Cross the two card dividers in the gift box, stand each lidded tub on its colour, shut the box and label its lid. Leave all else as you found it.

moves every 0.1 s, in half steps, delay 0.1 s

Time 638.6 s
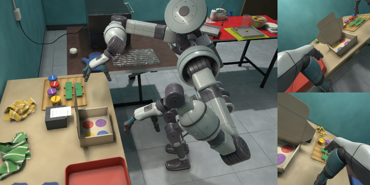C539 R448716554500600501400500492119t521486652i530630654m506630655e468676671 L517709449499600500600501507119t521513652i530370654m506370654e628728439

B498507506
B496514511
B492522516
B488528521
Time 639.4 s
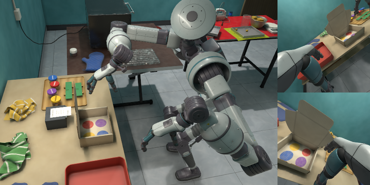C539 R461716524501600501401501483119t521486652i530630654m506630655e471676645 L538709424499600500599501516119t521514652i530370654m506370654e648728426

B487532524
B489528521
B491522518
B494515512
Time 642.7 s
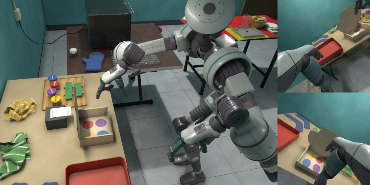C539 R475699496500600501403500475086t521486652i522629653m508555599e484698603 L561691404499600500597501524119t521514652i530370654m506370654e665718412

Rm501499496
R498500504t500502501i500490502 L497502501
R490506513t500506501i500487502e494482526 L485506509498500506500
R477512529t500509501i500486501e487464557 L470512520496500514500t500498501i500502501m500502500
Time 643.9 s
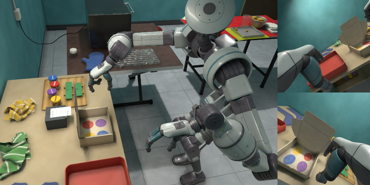C539 R455710523500600501403501474049t522507653i522597654m509554593e484690640 L532704419462592490589539523085t522495653i530390655m506390654e663738424

R435536586t500511500 L418524565491504520500t500490500i500511500m500511500
R434536585500498500500t500503500i500497500m500500499e532526572 L420514575492506508500t500490500i500511500m500511500
R434536585i500501500 L422504582494510493500t500491500i500511500m500511500
R437536582t500501500i499500500 L426496582495512485500t500491500i500511500m500511500
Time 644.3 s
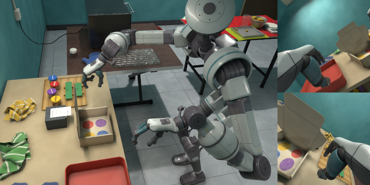C539 R441717540501600501404501474036t522519653i522594654m509554593e490693656 L515709432449585485583553519058t522482653i530403655m506404655e654747429

R445532572499500502500t500505500 L436492573495510485500t500491500i500511500m500511500e404432425
R451528564t500503500i500498500 L445492568495510485500t500490500i500511500m500511500e418412422
R456524557t500511499i501488499m500500498 L453494560497510488500t500490500i500506500m500505500e427398426
R458520554t500502500i500499500m500500501 L455494555497508488500t500491500i500505500m500505500e422422448
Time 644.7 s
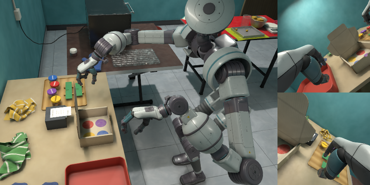C539 R430724555501600501404501473033t522521653i521594654m509554592e495696667 L501708448457589485589544511033t522471653i530417655m506417655e634734414

R460522553i500503500 L457496551498506488500t500495499i500506499m500503500e410468481
R458522552 L453494554498508488500t499500500i500502500m500502500
R455528559500498500500 L448496561497510486500t500499500
R451528564 L444494565495510485500
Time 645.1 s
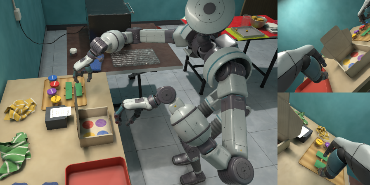C539 R421729566501600501404501473030t522523653i522593654m509554593e499696674 L492707459464592485593537505020t522463653i530424654m506422655e616724408

R450526566e519498532 L438492574495510485500t500498500
R451528564e515496526 L433492582494510482500
R461522551499500502500 L428492587495512481500
R475514533 L426492588495512481500
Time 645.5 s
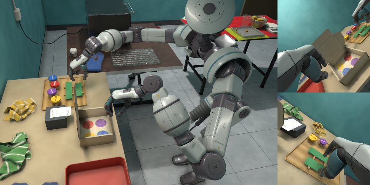C539 R411734579501600500404501472031t522523653i522594654m509554593e502696679 L480706473474595484597526498019t522462653i530423655m506422655e587726415

R490506513 L426492588494512482500
L428492587494512482500
L428492587494512482500
L428494587494512482500
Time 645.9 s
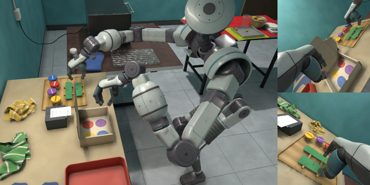C539 R408736583500600500404500472031t522523653i522594654m509554593e504697681 L465705491486597481599512489019t522462653i530423655m506422655e559723429

L429494585494512482500
L431494581494510482500
L443494567495508487500
L462496549497506492500
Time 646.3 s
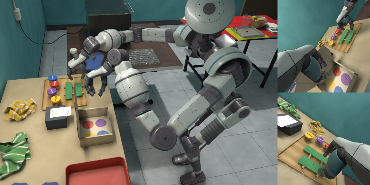C539 R408736583500600500404500472031t522523653i522594654m509554593e504697681 L451704509498598478598497481019t522462653i530423655m506422655e538716446

L480498526499504497500
hold
L498500499
hold
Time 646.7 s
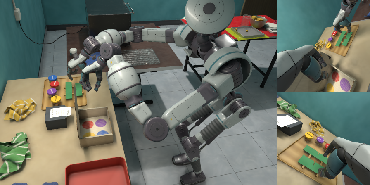C539 R408736583500600500404500472031t522523653i522594654m509554593e504697681 L446703516502597476597493478019t522462653i530423655m506422655e532713452

hold
R499500502
hold
R498500504 L500500500
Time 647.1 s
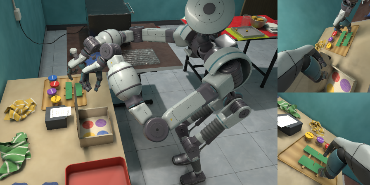C539 R408736583500600500404500472031t522523653i522594654m509554593e504697681 L446703516501597476597493478019t522462653i530423655m506422655e532713452

hold
hold
hold
R502510501
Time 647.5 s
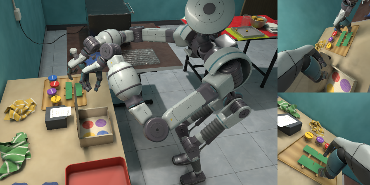C539 R407736584500600500404500472031t522523653i522594654m509554593e504697681 L446703516501597476597493478019t522462653i530423655m506422655e532713452

R503520503500502500500
R502538505
R502550505500502500500
R503560503
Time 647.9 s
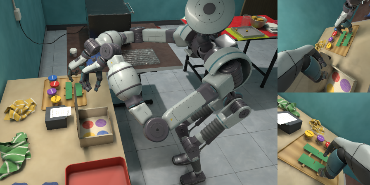C539 R408741584500600500404500473031t522523653i522594654m509554593e505698681 L446703516501597476597493478019t522462653i530423655m506422655e532713452

R502556501500502500500
R500548500e504512500
R500536500
R500520500
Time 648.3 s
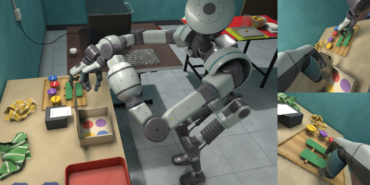C539 R408752585500600500403500474031t522523653i522594654m509554593e506702681 L446703516501597476597493478019t522462653i530423655m506422655e532713452

R500514500
hold
hold
hold
